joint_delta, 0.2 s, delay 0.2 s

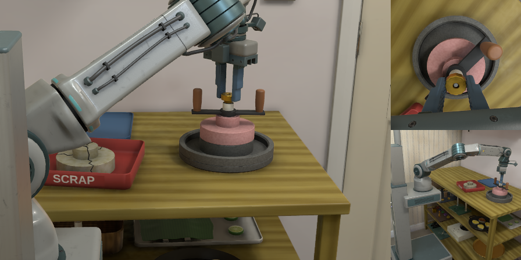R joints 68 59 67 66 -53 85 -144, 557 -391 143, 0 0 -100, -72 -69 0, 30. Torso joints 493. Base. Camera -789 -176 519, 94 -10 -32, -10 -99 2

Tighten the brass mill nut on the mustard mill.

R479462419501575465990470 B500500500
